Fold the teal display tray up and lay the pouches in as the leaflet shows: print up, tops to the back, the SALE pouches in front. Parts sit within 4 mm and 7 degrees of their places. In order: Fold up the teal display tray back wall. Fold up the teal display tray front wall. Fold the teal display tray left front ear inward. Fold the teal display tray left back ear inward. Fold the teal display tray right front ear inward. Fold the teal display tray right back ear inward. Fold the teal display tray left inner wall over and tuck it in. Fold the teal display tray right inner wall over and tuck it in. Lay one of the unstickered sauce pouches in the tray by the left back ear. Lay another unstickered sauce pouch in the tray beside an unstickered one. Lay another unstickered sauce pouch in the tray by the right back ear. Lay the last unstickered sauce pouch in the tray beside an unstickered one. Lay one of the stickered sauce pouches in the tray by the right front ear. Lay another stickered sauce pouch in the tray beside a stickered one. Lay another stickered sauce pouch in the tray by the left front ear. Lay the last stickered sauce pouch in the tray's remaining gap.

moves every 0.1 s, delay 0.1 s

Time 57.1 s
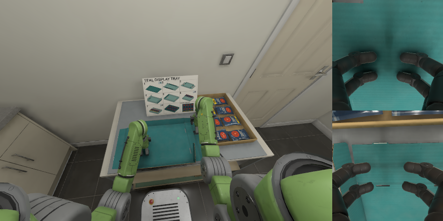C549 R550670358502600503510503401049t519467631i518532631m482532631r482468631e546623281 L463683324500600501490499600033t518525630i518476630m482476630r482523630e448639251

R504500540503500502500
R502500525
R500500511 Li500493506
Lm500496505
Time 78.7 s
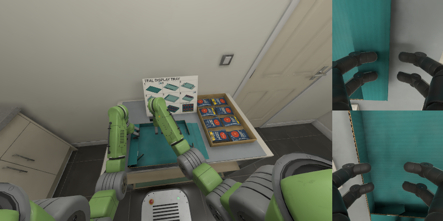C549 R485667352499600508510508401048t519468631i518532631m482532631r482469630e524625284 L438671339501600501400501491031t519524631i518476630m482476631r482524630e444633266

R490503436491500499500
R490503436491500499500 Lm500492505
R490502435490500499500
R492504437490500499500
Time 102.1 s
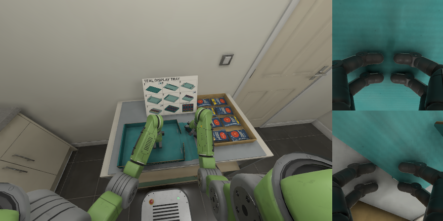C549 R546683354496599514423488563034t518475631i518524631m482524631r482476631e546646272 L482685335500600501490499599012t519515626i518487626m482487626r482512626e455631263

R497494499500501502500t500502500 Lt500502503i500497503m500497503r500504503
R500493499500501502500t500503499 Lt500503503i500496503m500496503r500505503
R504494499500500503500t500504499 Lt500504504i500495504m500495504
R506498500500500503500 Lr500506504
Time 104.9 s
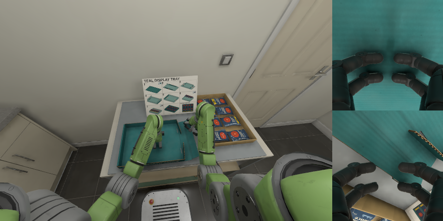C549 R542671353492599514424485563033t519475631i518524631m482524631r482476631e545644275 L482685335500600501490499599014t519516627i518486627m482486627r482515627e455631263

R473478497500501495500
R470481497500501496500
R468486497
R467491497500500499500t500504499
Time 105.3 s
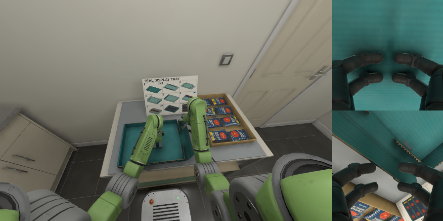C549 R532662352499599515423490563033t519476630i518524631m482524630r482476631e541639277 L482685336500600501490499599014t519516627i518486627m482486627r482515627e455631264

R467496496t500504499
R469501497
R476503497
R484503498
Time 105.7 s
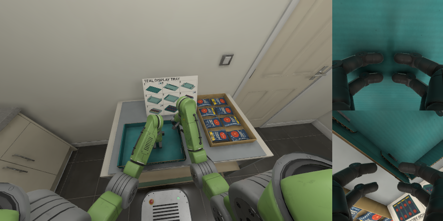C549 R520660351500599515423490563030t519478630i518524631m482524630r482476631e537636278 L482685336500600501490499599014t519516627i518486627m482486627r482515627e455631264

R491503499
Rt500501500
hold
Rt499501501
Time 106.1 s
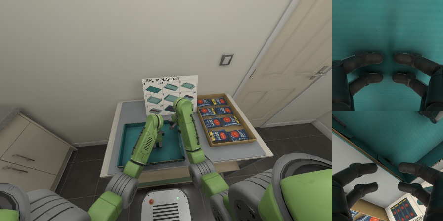C549 R517661351500599515423490563030t519478630i518524631m482524631r482476631e536637278 L482685335500600501490499599014t519516627i518486627m482486627r482515627e455631263

R499500500t499500501
R506499500500497501500
R515498501499491502500
R525499501498482503500t500499500
R533499501497473503500t501499500
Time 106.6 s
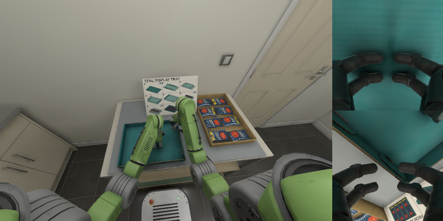C549 R520660351497599514419489558031t518478631i518524631m482523630r482476631e538636277 L483685335500600501490499599014t519516627i518486627m482486627r482515627e455631264

R536500501496468503500
R536501501496466502500t501499500
R537503502496470500500
R539507503497476498500
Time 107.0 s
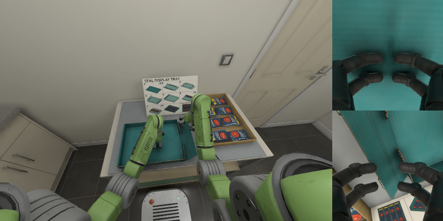C549 R534660351488599506403487519032t519477631i518524631m482524631r482476631e544630278 L482685335500600501490499599014t519516627i518486627m482486627r482515627e455631264

R538511504498483497500
R533515504499488497500
R520518502
R506518501500498501500
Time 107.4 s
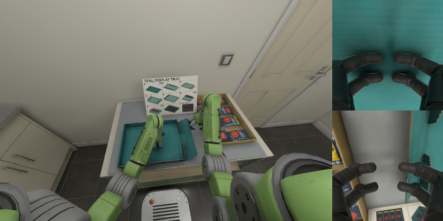C549 R550664352490599499401490491032t519476631i518524631m482524631r482476631e548627281 L482685335500600501490499599014t519516627i518486627m482486627r482515627e455631263

R490511499500500505500
R478503498500500507500
R471498496499500507500
R468496496499500506500
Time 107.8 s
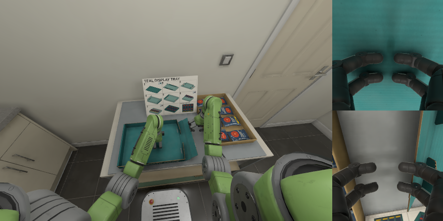C549 R548669352484599499402484490032t519476631i518524631m482521629r482476631e549630281 L482685335500600501490499599014t519516627i518486627m482486627r482515627e455631263

R465499495499500502500m500508504
R463503495499500498500m500511506
R462507495499500493500i500506504m500513508
R464510495499500489500i500506504m500512507
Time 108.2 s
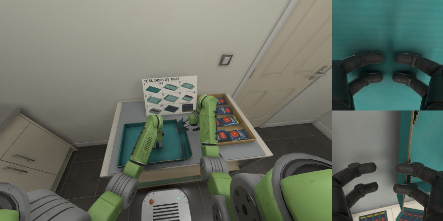C549 R535665352479598500403479490028t519476631i518520628m482518626r482476631e545630281 L482685336500600501489499599015t519517628i518485627m482485627r482516628e455631264

R467511496500500487500i500504502m500509505
R473512496501500487500i500500499m500504503
R483512498501500490500m500501502
R492513499500500494500i500498499m500500501
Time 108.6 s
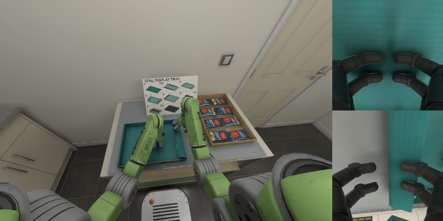C549 R522668350494600500401494490034t519476631i518526632m482529632r482476631e539632279 L483685335500600501489499599015t519516627i518485627m482485627r482516627e455631264

R498513499m500499502
R501511499499500498500m500500502
Rm500499502
R501506499
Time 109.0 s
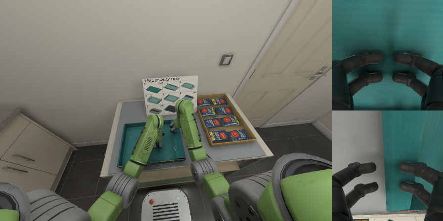C549 R521672350499600501401499490032t519476631i518524630m482527631r482476631e538634279 L483685336500600501489499599015t519516628i518485627m482485627r482516627e455631264

Rm500499502
Rm500499502
Rm500499502
hold
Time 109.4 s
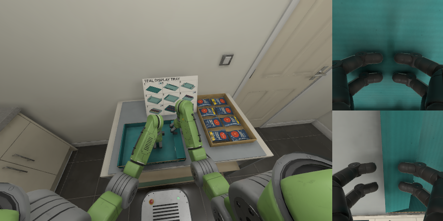C549 R521672350499600501401499490031t519476631i518523630m482525631r482476631e538634279 L483685335500600501490499599015t519516628i518485627m482485627r482516627e455631264

Ri500501501m500500502
hold
hold
hold
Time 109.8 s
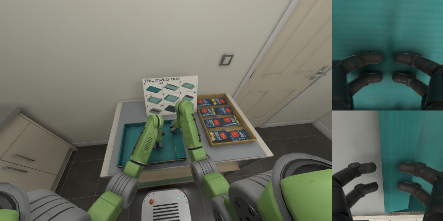C549 R521672350499600501401499490031t519476631i518523630m482524631r482476631e538634279 L483685335500600501490499599015t519516628i518485627m482485627r482516627e455631264

hold
R500506500
R499508500499501499500i500502501
R498511500500501497500m500502502
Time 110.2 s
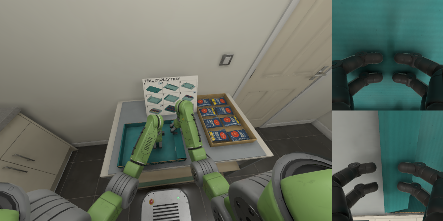C549 R520673350499600500401499490031t519476631i518523630m482523631r482476631e538634279 L483685336500600501490499599015t519516628i518485627m482485627r482516627e455631264

R498515501500501494500
R500517501500501491500
R502519500500501490500i500502502m500505504
R502518500500500491500i500502502
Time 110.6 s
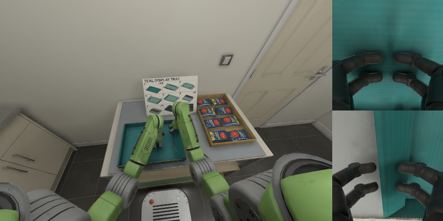C549 R520676351506600501401506491032t519476631i518524630m482521628r482476631e536635279 L483685336500600501490499599016t519517628i518485627m482485627r482516628e455631264

R502512500500500493500i500500501m500503504
Ri500499500
Ri500498500m500499501
Rm500498500
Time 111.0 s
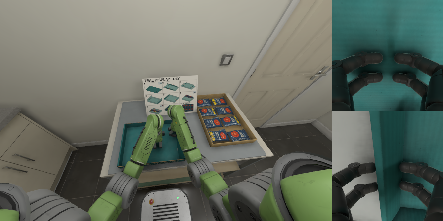C549 R520680350515599501402515491034t519476631i518526631m482528633r482476631e535636278 L483685335500600501490499599016t519517628i518485627m482485627r482516628e455631264

Ri500497500m500497499
Rt500502500i500499500m500507501r500503500
Rt500504500r500505500
R502502500500500498500m500506501r500505500
R501502500i500499500r500505500
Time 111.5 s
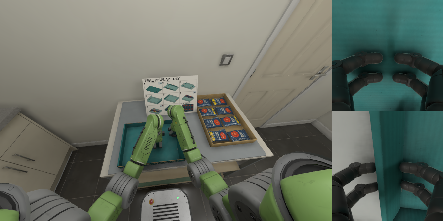C549 R520680350515599501402515491033t519478631i518526630m482532634r482478631e535636278 L483685335500600501490499599016t519516628i518485627m482485627r482516628e455631264

R500502500t500502500i500500501r500505500
R500502500500500499500r500505500
Rt500496500i500500501r500505500
Rt500497500i500498500m500498500r500502499
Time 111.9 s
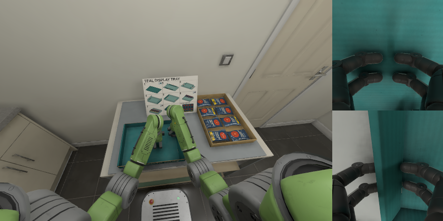C549 R520680350516599501402516491030t519481631i518527630m482534634r482483631e535636279 L483685335500600501490499599016t519516628i518485627m482485627r482516628e455631264

Rt500500499i500494499m500494499r500505497
R501502500
R502502500
R502501500i500494498m500497499r500505497
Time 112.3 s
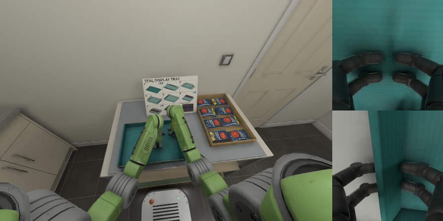C549 R520681350516599501402516491032t519479630i518527630m482530634r482484630e534636279 L483685335500600501490499599016t519516628i518485627m482485627r482516628e455631264

Rt500501499i500493498m500496498r500506497
Rt500502499i500492497m500495498r500506497
R502501500i500491497m500495498r500507497
Rt500502499i500491496m500494498
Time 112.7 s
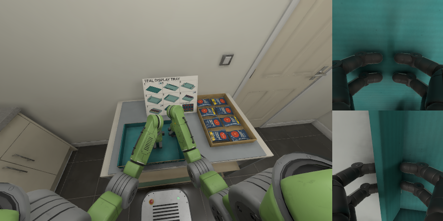C549 R520681350516599501402516491029t519481629i518526630m482528633r482486629e535636278 L483685335500600501490499599016t519516628i518485627m482485627r482516628e455631263

Rt500502499i500490496r500508496
R501501500m500494498
Rt500502500i500491497r500508496
Rt500502499i500490496m500494498r500509495
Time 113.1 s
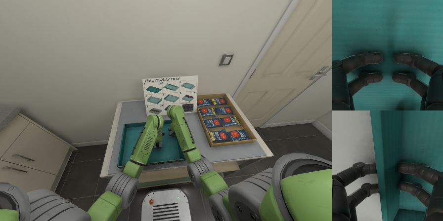C549 R521681350516599501402516491024t519483628i518523629m482525631r482487629e535636278 L483685335500600501490499599016t519516628i518485627m482485627r482516628e455631264

R501501500m500493498
Rt500502499i500489496m500492498r500510495
Ri500488495m500491497r500511494
Rt500502499i500487495r500512494
Rt500503499m500490497r500513493
Ri500486494m500489496
R502501500500500498500i500485494m500488496r500514492
Rt500503498i500484493m500487495r500515491
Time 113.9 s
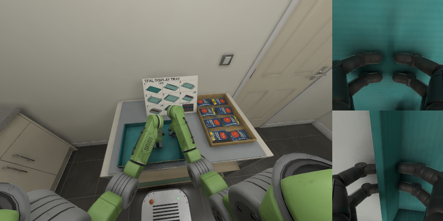C549 R520681350516599501402516491021t519486627i518523629m482525631r482487629e535636278 L483685335500600501490499599016t519516628i518485627m482485627r482516628e455631264

R502500500500499497500t499504498m500486495
R502500500501499497500t499504497i500483492m500485494r500516490
R502500500501500497500t500505497r500517490
R502500500500500497500i500482491m500484493r500518489
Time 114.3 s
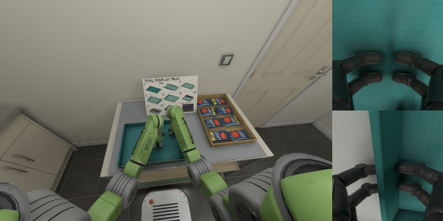C549 R521681350519598502402519491021t518486627i518522628m482524631r482487629e534636278 L483685335500600501490499599016t519516628i518485627m482485627r482516628e456631263

Rt500506497i500481491m500483493r500519488
Rt500506496i500480490m500482492r500519487
Rt500507496r500520487
Rt500507495i500479489m500481491r500520486
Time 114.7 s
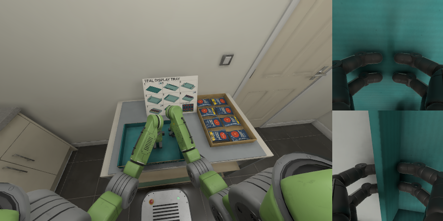C549 R521681350520598501402520491020t518486627i518522628m482524631r482488629e534636278 L483685335500600501490499599016t519516628i518485627m482485627r482516628e455631263

Rt500507495r500521486
Rt500507495m500482491r500521485
R500499500500499501500m500485493
R500498500500499503500i500484491m500487494
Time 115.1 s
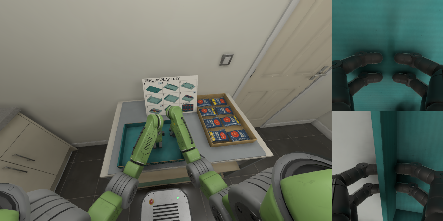C549 R521681350520598501402520491012t519489626i518516627m482517629r482490628e534636278 L482685335500600501490499599016t519516628i518485627m482484627r482516628e455631263

R499497500500500505500t500505497i500486492m500489495r500518487
R498497500500500508500t500503498i500487493m500491496r500517488
R498496500499499509500m500492497
R498496500499499509500
